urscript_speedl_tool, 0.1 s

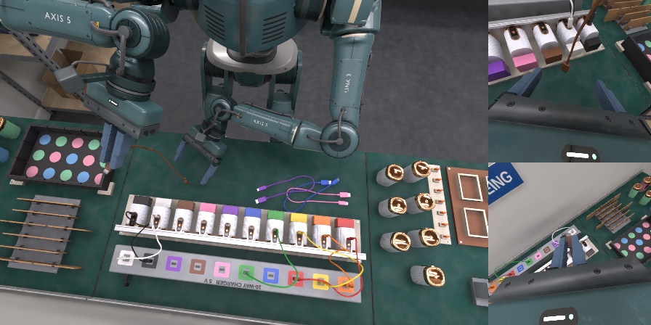R -230 422 162, -41 66 -64, -85 -1 53, 11. L -163 741 251, -51 62 -60, -76 0 65, 100. Base. Camera 825, -1 94 34, 100 1 0

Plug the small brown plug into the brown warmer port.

speedl(in_tool([0.000, 0.000, 0.000, 0.00, 0.00, 0.00]), a=5) # right
rq_move(254) # right
speedl(in_tool([0.000, 0.000, 0.000, 0.00, 0.00, 0.00]), a=5) # left
rq_move(22) # left
set_base([0.000, 0.000, 0.00])
